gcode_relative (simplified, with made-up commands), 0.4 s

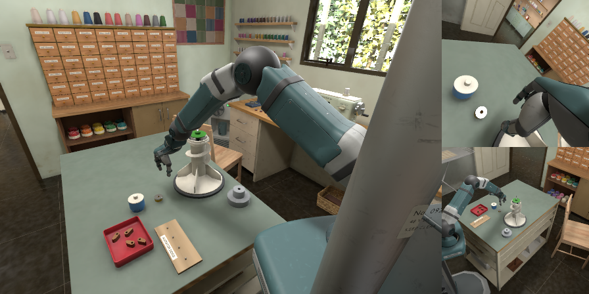R 597 416 133, -1 -1 -100, 80 60 -1, 27, tips 15 18 124, 15 76 125, 7 44 74. Base. Camera -176 328 635, 87 -16 -46, -17 -99 2

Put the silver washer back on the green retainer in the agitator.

G91 G1 X-14.0 Y26.0 Z-62.3 A0.5 B-0.4 C2.2 S27.7
